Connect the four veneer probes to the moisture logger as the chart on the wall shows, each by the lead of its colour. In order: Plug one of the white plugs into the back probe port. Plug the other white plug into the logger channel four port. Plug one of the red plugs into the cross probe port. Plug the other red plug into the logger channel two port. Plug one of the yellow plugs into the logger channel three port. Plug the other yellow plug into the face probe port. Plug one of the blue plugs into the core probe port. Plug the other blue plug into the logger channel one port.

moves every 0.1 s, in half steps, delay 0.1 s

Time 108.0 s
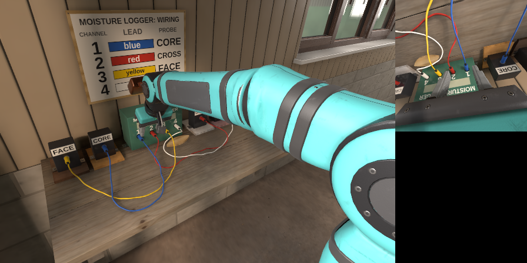C531 R461605421472587540417500444052

R606452398490500493508
R604452397490500493500
R604452397490500493508
R605452397490500493500
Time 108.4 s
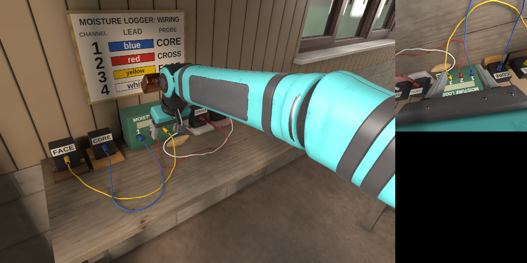C531 R477597406475590536418500443068

R604452397490500493508
R606452398492500494500
R603452399492500494508
R603452399492500494500
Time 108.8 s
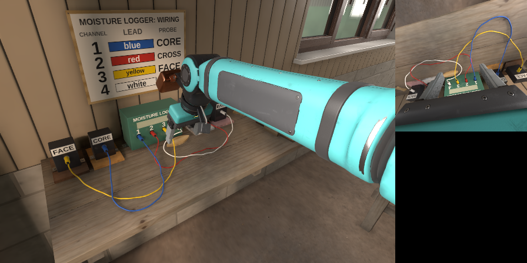C531 R492590391477592532418500443084

R602452400490500493505
R594456409490500493500
R582462420
R562470438495500494500
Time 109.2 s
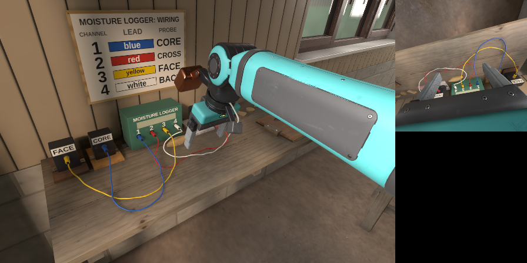C531 R508583376480594528418499443097

R546478454
R526488472
R515494486498500499503
hold
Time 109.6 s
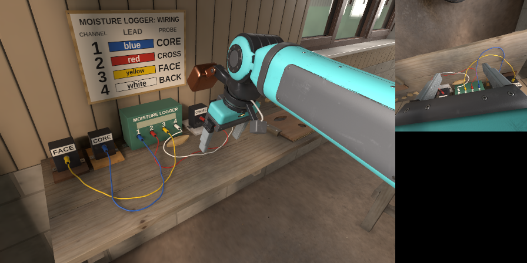C531 R516580368482595526418500443097

hold
hold
hold
hold
